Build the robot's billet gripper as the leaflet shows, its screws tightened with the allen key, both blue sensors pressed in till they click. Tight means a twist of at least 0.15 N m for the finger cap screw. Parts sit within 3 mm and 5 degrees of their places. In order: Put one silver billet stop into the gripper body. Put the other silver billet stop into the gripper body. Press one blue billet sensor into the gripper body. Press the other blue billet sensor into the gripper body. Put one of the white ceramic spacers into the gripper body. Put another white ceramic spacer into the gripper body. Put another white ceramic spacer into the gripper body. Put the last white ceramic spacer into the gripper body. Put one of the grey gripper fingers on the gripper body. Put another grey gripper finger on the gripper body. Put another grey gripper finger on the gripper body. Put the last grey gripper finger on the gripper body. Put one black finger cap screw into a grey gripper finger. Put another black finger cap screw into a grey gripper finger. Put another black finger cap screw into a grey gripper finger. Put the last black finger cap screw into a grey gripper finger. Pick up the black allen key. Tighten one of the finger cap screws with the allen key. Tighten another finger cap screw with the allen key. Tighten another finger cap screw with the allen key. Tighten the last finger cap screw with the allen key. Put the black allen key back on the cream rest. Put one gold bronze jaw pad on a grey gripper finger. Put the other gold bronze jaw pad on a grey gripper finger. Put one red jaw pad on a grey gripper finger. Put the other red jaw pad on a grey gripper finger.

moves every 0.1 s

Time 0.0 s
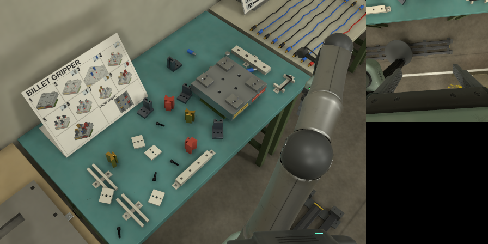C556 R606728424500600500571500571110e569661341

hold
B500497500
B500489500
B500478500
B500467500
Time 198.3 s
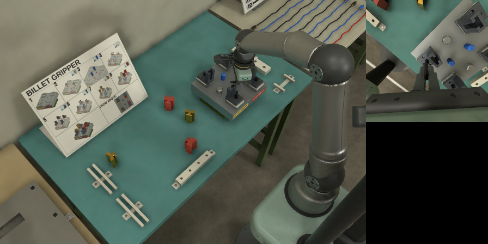C556 R558767472500600500500500600005e596662403

R500501501499558500500
R500501501499558500500
R500501500500558499500
R500501500500559500500
R501501500500558500500
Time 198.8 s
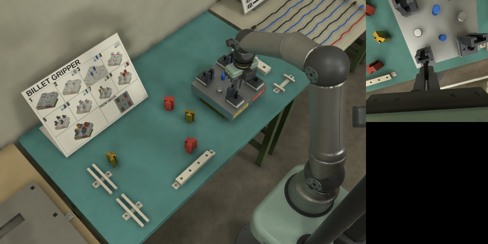C556 R558767472500600500590500543005e593662402

R501501500500558500500
R501501500500559500500
R501501500500558500500
R500501500500558500500
R500501500500558500500
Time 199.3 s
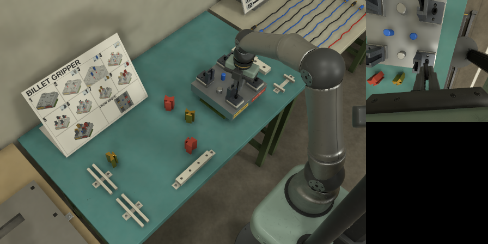C556 R558767472500600500579500438005e590663400

R500501500500558500500
R501501500500558500500e489502495
R500501500500558500500
R500501499500559500500
R500501499500558500500
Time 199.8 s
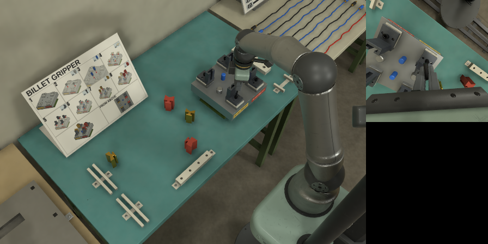C556 R559767472500600500490500401005e585664397

R500501499500558500500
R500501500500558499500
R500501500500553499500
R500501500500532500500
R500501500500511500500
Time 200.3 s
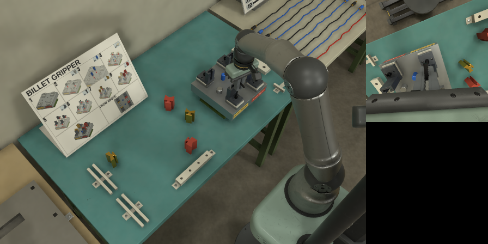C556 R558767471500600500413500451005e580665395

hold
hold
R500496500500497500500
R500492500500490500500
R501493500500471500500
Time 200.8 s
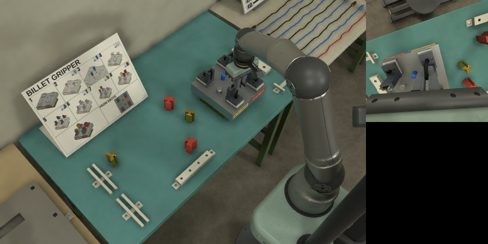C556 R559765471500600500419500441005e581664395

R500498500500452500500
R500500501500443500500
R500499501500442500500
R500500501500442500500
R500500500500442500500
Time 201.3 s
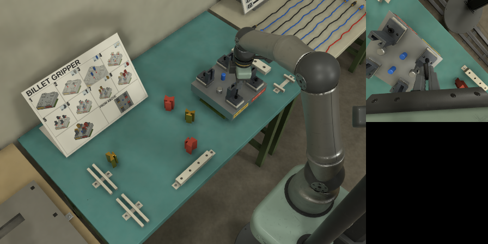C556 R559765472500600500515500401005e586663397

R500500500500442500500
R500500500500442500500
R500500500500442500500
R500500500500442500500
R499500500500442500500
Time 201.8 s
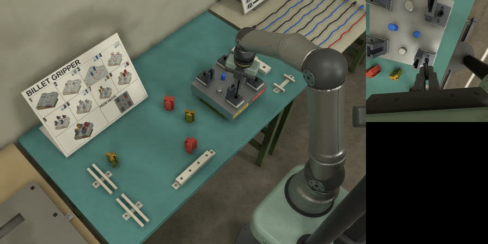C556 R559765472500600500595500469005e591662399

R499500501500442500500
R500499501500442500500
R500500500500442499500
R500500499500441499500
R499500499500442500500
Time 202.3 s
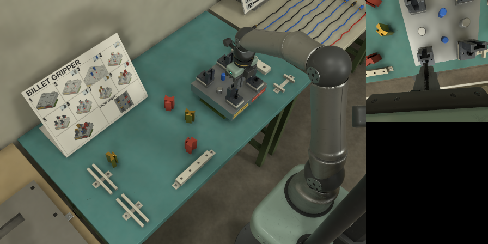C556 R558765472500600500569500572005e594662401

R500500500500442500500
R500500500500442500500
R500500499500442500500
R500500499500442500500
R500500500500442500500
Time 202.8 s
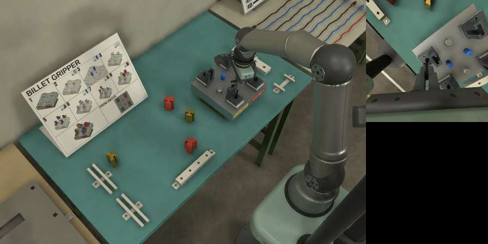C556 R558765471500600500465500594005e596662402

R500500500500443500500
R500500499500448500500
R500501499500456500500
R500502500500474500500
R500503501
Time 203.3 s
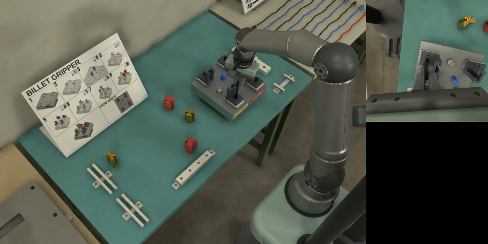C556 R558765471500600500411500546005e598662404

R500502501500499500500
R500502500
hold
R500501499
hold
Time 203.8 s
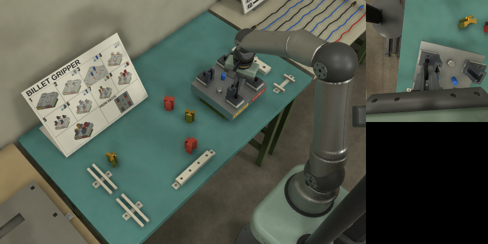C556 R558766471500600500411500545005e598662404

R501500500
R501502500
R500503500
R500503500
hold
hold
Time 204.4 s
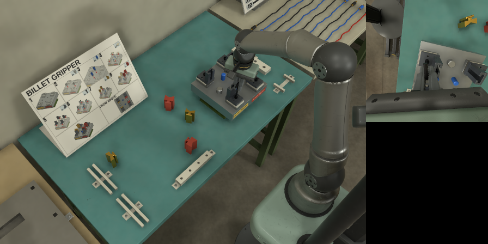C556 R558767471500600500411500545005e598662404

R500501500500522500500
R500501500500545500500
R500501500500555500500
R500501500500558500500
R500501500500559500500e491500497
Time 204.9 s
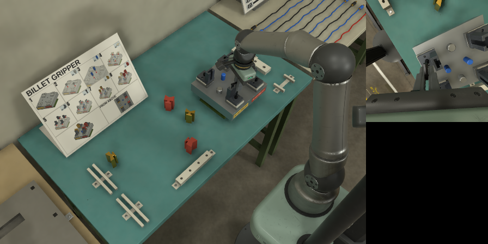C556 R558767472499600500468500595005e596662403

R500501501499559500500
R500501501499558499500
R500501500500558500500
R501501500500558500500
R501501500500558500500
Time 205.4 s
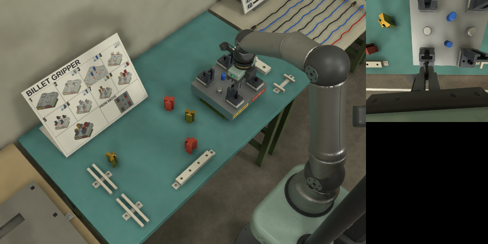C556 R558767472499600500571500570005e592662402

R500501500499558499500
R501501500500558500500
R501501500500558500500
R501501500500559500500
R500501500500559500500
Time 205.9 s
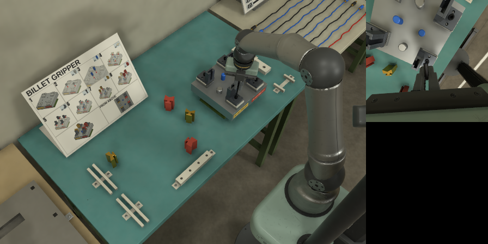C556 R558767472500600500597500477005e589663400

R501501500500558500500
R501501500500558500500
R500501500500558500500e489503494
R500501499500558499500
R500501499500558499500
